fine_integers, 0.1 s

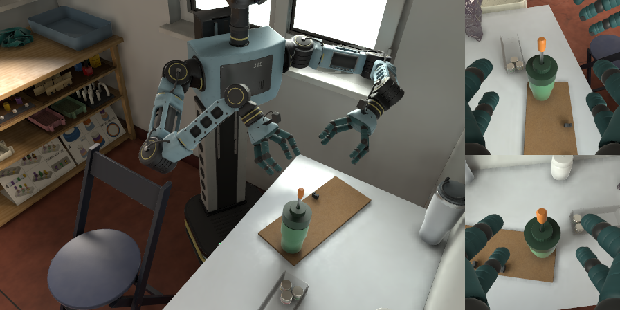R 500 -70 341, 70 32 -64, 41 -91 0, 71, tips 19 -43 131, 19 43 131, -19 43 131, -19 -43 131. L 522 101 350, 24 -84 -49, -96 -27 0, 92, tips 19 54 131, 19 -54 131, -19 -54 131, -19 54 131. Base. Camera 1160 -525 1066, -68 31 -67, 41 91 1
49990,-7022,34088,-26350,-5680,-12275,7062,1893,-4348,13090,1857,4334,13102,-1857,4299,13123,-1857,-4273,13131,52244,10106,34952,18213,-13793,10648,9204,1872,5427,13100,1857,-5397,13130,-1857,-5393,13143,-1857,5437,13130,0,0,0

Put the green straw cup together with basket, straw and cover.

done
